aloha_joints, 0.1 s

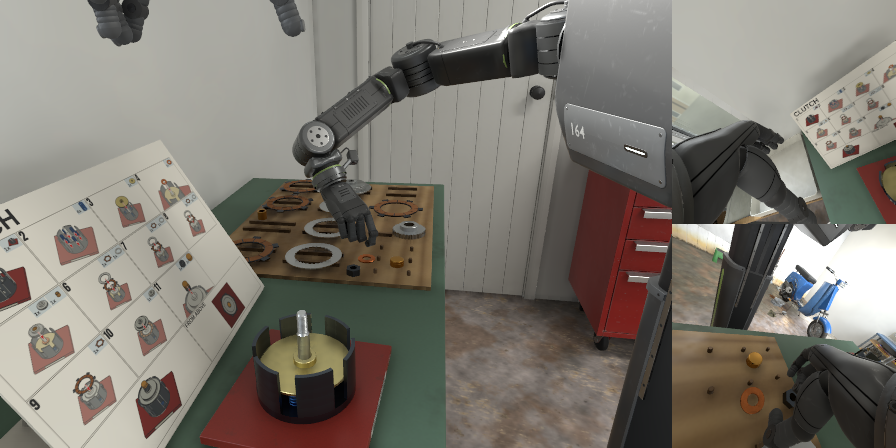R joints 78 57 -103 94 122 -72 -91, 405 -237 53, -12 -6 -99, -47 88 1, 28, tips 13 11 90, 13 68 91, 5 37 62, -8 34 55, -18 33 51. L joints 144 48 -124 102 98 -68 49, 538 222 420, 0 0 -100, -100 0 0, 81, tips 13 10 103, 18 -89 104, 3 -90 105, -11 -90 102, -24 -88 86. Torso joints 790. Base. Camera 477 526 410, -4 -92 -38, -100 5 -3
[2.519, 0.832, -2.158, 1.772, 1.708, -1.182, 0.854, 1.00, 0.013, 0.010, 0.103, 0.018, -0.089, 0.104, 0.003, -0.090, 0.105, -0.011, -0.090, 0.102, -0.024, -0.088, 0.086, 1.363, 0.996, -1.805, 1.637, 2.126, -1.248, -1.591, 0.35, 0.013, 0.011, 0.090, 0.013, 0.068, 0.091, 0.005, 0.037, 0.062, -0.008, 0.034, 0.055, -0.018, 0.033, 0.051, 0.790, 0.000, 0.000, 0.000]

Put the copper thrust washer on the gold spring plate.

[2.518, 0.832, -2.158, 1.771, 1.708, -1.182, 0.853, 1.00, 0.013, 0.010, 0.103, 0.018, -0.089, 0.104, 0.003, -0.090, 0.105, -0.011, -0.090, 0.102, -0.024, -0.088, 0.086, 1.347, 1.010, -1.805, 1.626, 2.115, -1.260, -1.640, 0.35, 0.013, 0.011, 0.090, 0.012, 0.068, 0.091, 0.005, 0.037, 0.062, -0.008, 0.034, 0.055, -0.018, 0.033, 0.051, 0.790, 0.000, 0.000, 0.000]
